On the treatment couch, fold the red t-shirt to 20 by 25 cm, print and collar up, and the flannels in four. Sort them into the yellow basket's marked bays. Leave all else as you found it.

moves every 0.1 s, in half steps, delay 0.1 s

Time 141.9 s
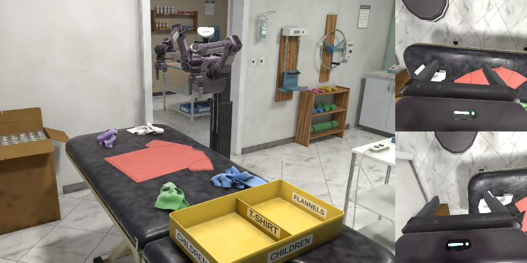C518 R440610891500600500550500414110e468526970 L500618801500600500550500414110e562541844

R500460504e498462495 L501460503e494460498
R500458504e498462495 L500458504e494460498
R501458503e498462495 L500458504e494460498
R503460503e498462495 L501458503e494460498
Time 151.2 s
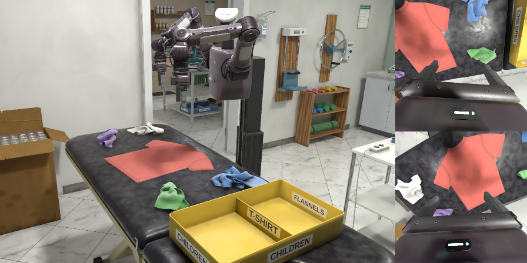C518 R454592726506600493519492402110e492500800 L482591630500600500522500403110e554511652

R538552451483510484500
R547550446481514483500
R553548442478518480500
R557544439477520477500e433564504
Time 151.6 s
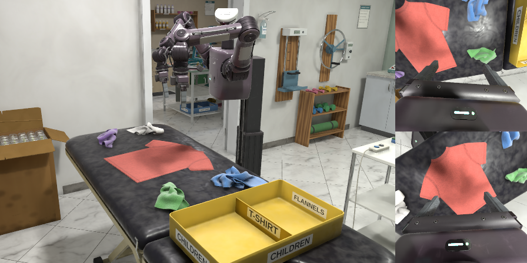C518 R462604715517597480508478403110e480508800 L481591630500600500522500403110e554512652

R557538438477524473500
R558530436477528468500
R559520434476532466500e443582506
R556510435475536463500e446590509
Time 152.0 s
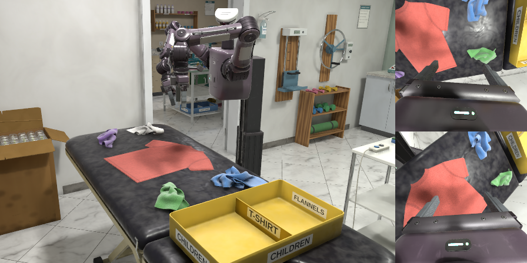C518 R474612700530586460484463408110e467522801 L481591630500600500522500403110e554512652

R550502439476538459500e452596510
R542494442479540458500e458600510
R532488446480544455500e467602512
R519484451482546451500e475600518
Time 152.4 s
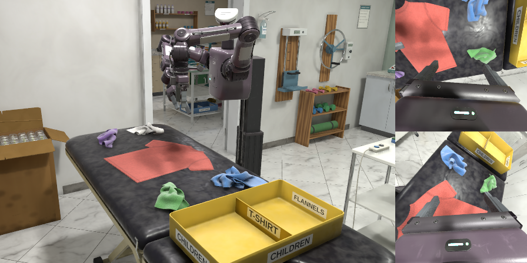C518 R485614686538567436448459425110e456542804 L481591630500600500522500403110e554512652

R507484459485548450500e483604519
R493484465487548449500e490604518 Le493500501
R481486474489548450500e499602517
R473490482492546449500e506596522
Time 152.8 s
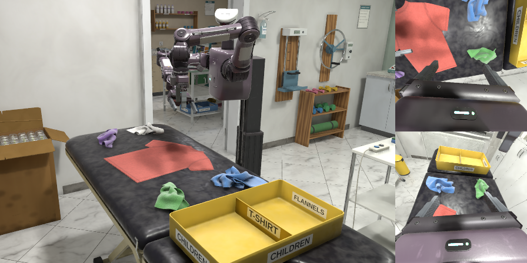C518 R486610676533544417413480455110e452564808 L481591630500600500522500403110e554512652

R465496489492546449500e512590523
R460504496493546451500e517584521
R455512504496544453500e521578522
R454516511497540455500e524572521
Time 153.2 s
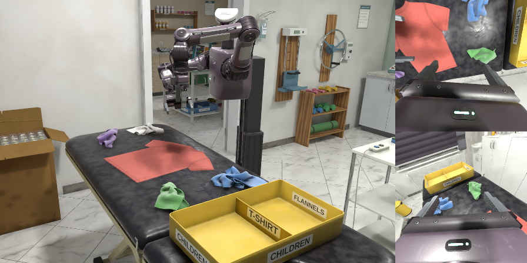C518 R478610672515530406402516489110e455584813 L481591630500600500522500403110e554511652

R454522515498538460500e526566520
R457526519497536462500e527558518
R463526521498534464500e526548516
R466526523500530470500e524542515
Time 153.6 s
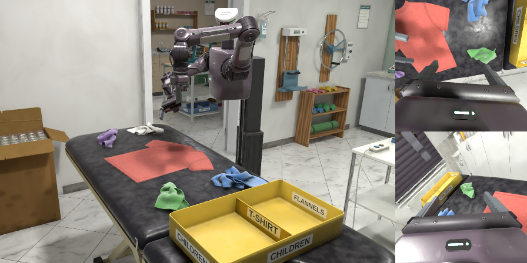C518 R468615675496527404413547517110e460599818 L481591630500600500522500403110e554511652

R472526520500524474500e523536512
R476524520501520478500e520530509
R481518518501516483500e517522507
R487514514501512487500
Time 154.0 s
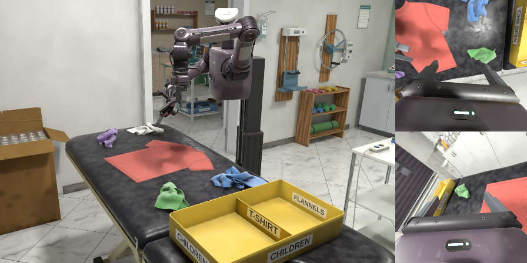C518 R461621679483529406430563533110e465607821 L481591630500600500522500403110e554511652

R493508510499508493500
hold
hold
hold
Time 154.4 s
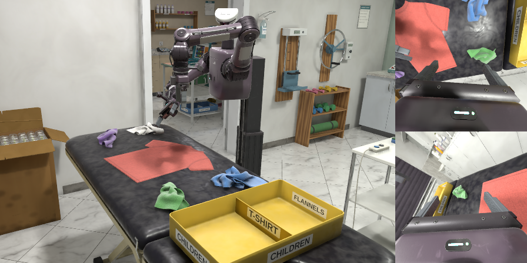C518 R459623681479530407436568537110e467609823 L481591630500600500522500403110e554511652

hold
hold
R503496503
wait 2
R502502512498506495500
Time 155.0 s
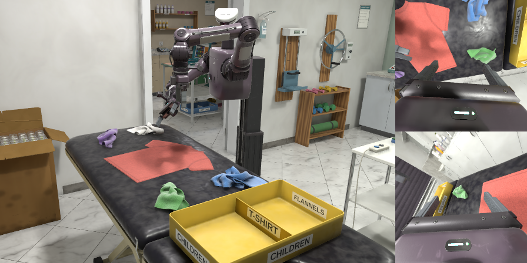C518 R459623681479530407436568537110e467609823 L481591630500600500522500403110e554511652

R498506521497512488494
R494510530495518482500
R491512535492522479491
R492514538490524478500
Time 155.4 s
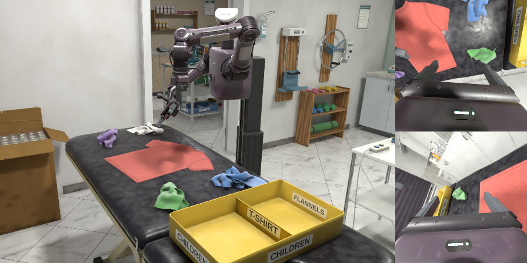C518 R458625686472530409448575541107e470612826 L481591630500600500522500403110e554511652

R492514538490524478496
R492514538492524477500
R490514537492524477497
R490516537491524476500
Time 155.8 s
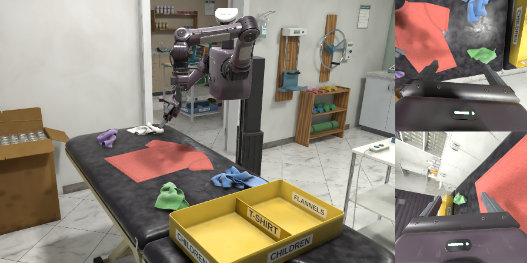C518 R456628694461530413470585543093e476617831 L481591630500600500522500403110e554511652

R492516538491524476496
R492516538492524479500
R492516538492524479496
R492516538491524476500
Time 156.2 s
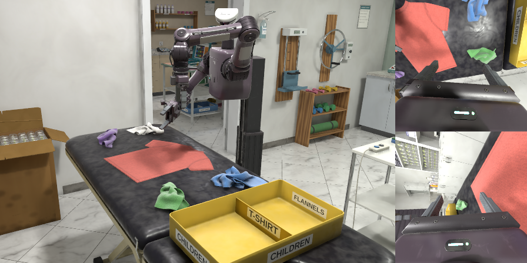C518 R453632702451532419493591540086e482621836 L481591630500600500522500403110e554511652

R492516538491524476496
R492516538492524479500
R492514538492524479497
R493516541492526477500
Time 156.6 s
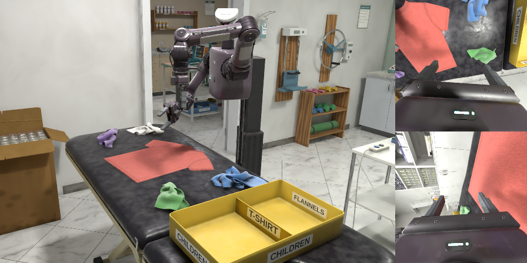C518 R451636710443536426516593533079e488624839 L481591630500600500522500403110e554511652

R494516539492524477496
R494516539491524476500
R492518540491524476496
R494518539492524479500
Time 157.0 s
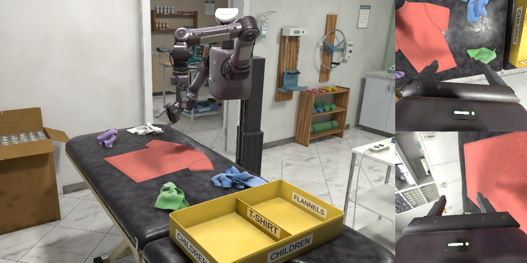C518 R450640718437543435538590522071e493626841 L481591630500600500522500403110e554511652

R494516539492524479497
R494516539491524476500
R494518539491524476496
R496518540492524477500
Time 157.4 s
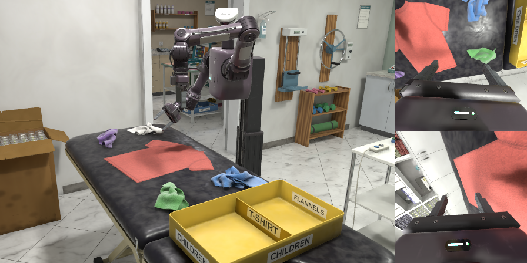C518 R448644726434550443556582507064e498628844 L481591630500600500522500403110e554511652

R496516540492524477496
R495516537492524477500
R495518537492524477497
R496518540492524479500
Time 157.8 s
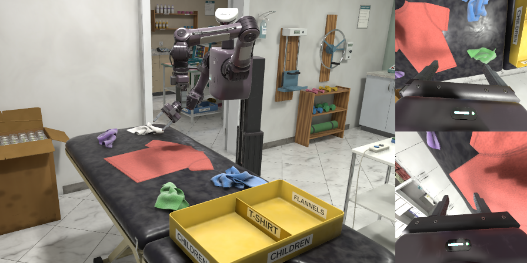C518 R446648734435559452570571491057e503629845 L481591630500600500522500403110e554511652

R496518540490524478496
R497518538491524476500
R497516538492524477496
R497516538492524477500
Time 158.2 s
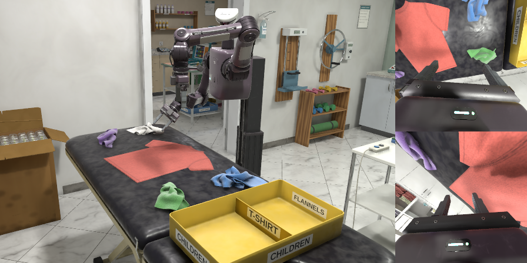C518 R445653742438567460578556473049e511631846 L481591630500600500522500403110e554511652

R497518538491524476497
R497518538491524476500
R499518539492524477496
R499516539492524479500
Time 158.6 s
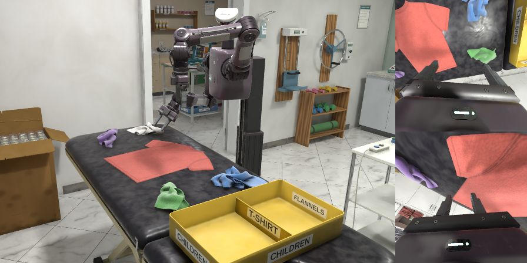C518 R444657750444575466580539455042e524635842 L481591630500600500522500403110e554511652

R497516538492524479496
R498518536492524477500
R498518536491524476497
R497516538491524476500
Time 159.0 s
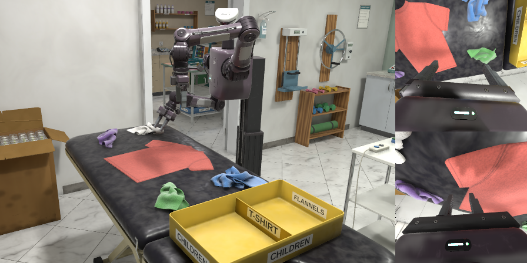C518 R443661758452583471576522439035e537637831 L481591630500600500522500403110e554511652

R499516537492524477497
R498516534493522480500
R497514532495520482500
R500510526496516485500
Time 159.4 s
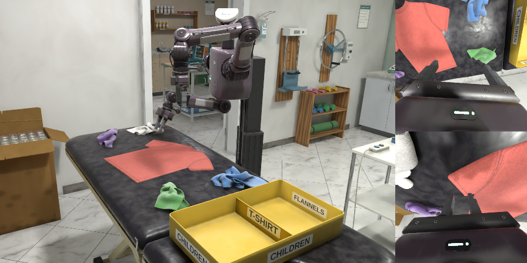C518 R443665766461588473566506425032e545637816 L481591630500600500522500403110e554511652

R500506520496512489500
R500502511498506495500
R501500503499502497497
R501498503500500500497
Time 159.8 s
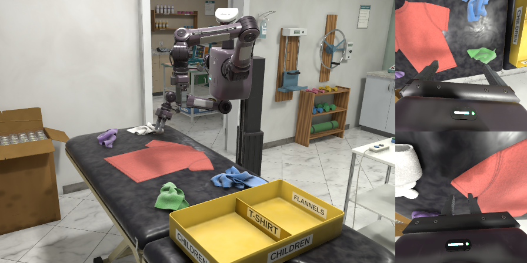C518 R443666768466590474561500421032e546637810 L481591630500600500522500403110e554511652

hold
hold
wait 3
L500500500
L500502496501502503500
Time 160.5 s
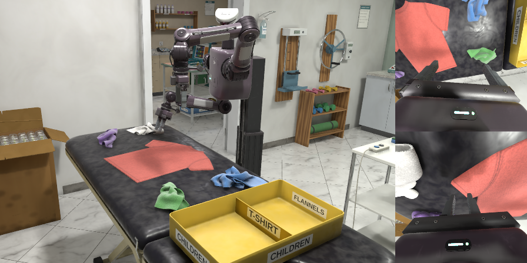C518 R443666768466590474561500421029e545637810 L481591630500600500522500403110e554511652

L498504490501502507500
L497508486501502509500
L497512481500504511500e511524479
L494514478502504512500e514532473
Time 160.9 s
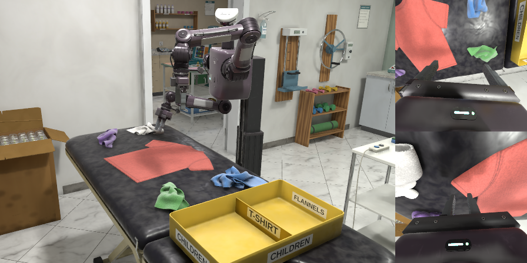C518 R443666769466590474561500421029e545637810 L481593628496600501521502402110e555513650

L491518475503504514500e514536471
L488524471500506515500e516540472
L487528470499506517500e519546471
L483532469500506520500e520552469
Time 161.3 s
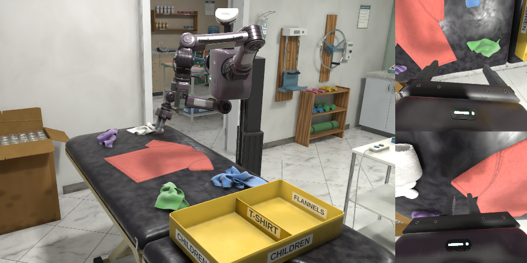C518 R443666768466590474561500421029e545637810 L478597621486599502517505402110e559521644

L481538468500504520500e518560469
L479544469499504522500e518568469
L475550472499506522500e515576470
R501500503 L469556476499506522500e509578473
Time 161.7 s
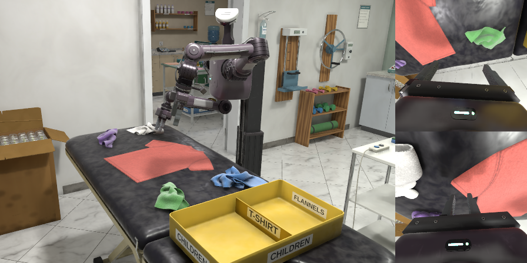C518 R443666768466590474561500421029e545637810 L474606614471596504512508401110e564534638

L464562482498504521500e506586476
L459564489497504523500e502590481
L453570497498506521500e498594484
L447572506496504520500e485598489
